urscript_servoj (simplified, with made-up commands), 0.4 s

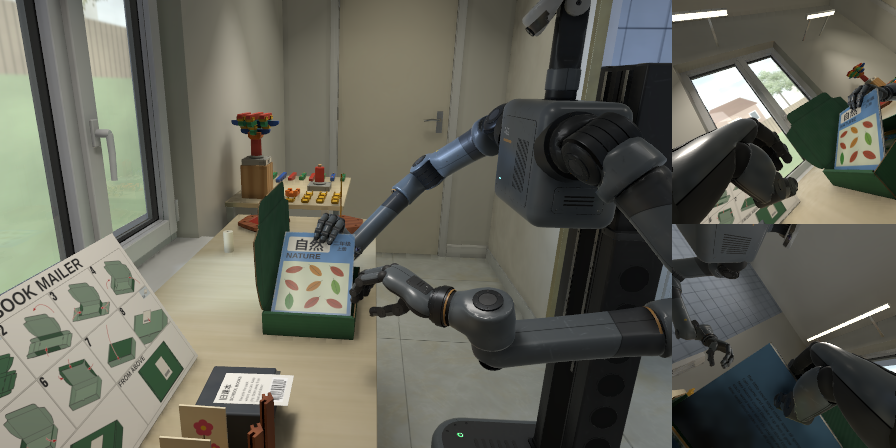R joints 39 48 -77 66 20 81 24, 547 -100 849, 24 94 -24, -19 29 94, 0, tips 17 40 122, 24 58 125, 6 56 125, -13 55 121. L joints -36 39 1 117 -37 28 69, 441 268 868, 65 -40 -64, -54 34 -77, 20, tips 17 -29 123, 25 -65 125, 6 -65 124, -14 -65 121. Torso joints 598. Base. Camera 467 1025 1242, 5 -96 -29, -100 -6 1
right: servoj([0.6827, 0.8384, -1.3433, 1.1484, 0.3573, 1.4053, 0.4264])
right: rq_move(255)
right: set_thumb([0.017, 0.040, 0.122])
right: set_index([0.024, 0.058, 0.125])
right: set_middle([0.006, 0.056, 0.125])
right: set_ring([-0.013, 0.055, 0.121])
left: servoj([-0.6269, 0.6753, 0.0174, 2.0452, -0.6495, 0.4824, 1.2007])
left: rq_move(202)
left: set_thumb([0.017, -0.029, 0.123])
left: set_index([0.025, -0.065, 0.125])
left: set_middle([0.006, -0.065, 0.124])
left: set_ring([-0.014, -0.065, 0.121])
set_torso([0.598])
set_base([0.000, 0.000, 0.0000])

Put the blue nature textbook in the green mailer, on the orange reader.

right: servoj([0.6527, 0.8863, -1.3488, 1.2047, 0.3320, 1.2659, 0.4086])
right: set_thumb([0.019, 0.066, 0.110])
right: set_index([0.022, 0.032, 0.111])
right: set_middle([0.006, 0.042, 0.117])
right: set_ring([-0.012, 0.049, 0.118])
left: servoj([-0.6271, 0.6749, 0.0179, 2.0446, -0.6490, 0.4836, 1.2002])
left: rq_move(201)
set_base([0.000, 0.000, 0.0002])
